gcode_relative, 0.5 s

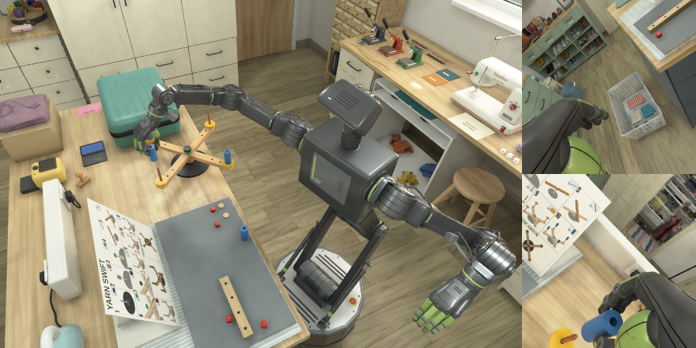R 479 -554 253, -2 0 -100, 100 -7 -2, 22, tips 15 28 124, 25 65 125, 6 65 125, -10 43 56, -22 42 51. L 200 474 206, 0 1 -100, -98 17 0, 96, tips 15 12 123, 21 -106 124, 4 -106 125, -13 -107 122, -28 -104 102. Base. Camera 814 460 1150, -46 -52 -72, -75 66 0

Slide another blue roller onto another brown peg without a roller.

T1 G91 G1 X-2.6 Y2.4 Z-46.5 A0.8 B-1.0 C0.0 S6.9
T1 M100 (thumb) 1.8 0.0 0.0
T2 G91 G1 X0.2 Y0.3 Z-0.2
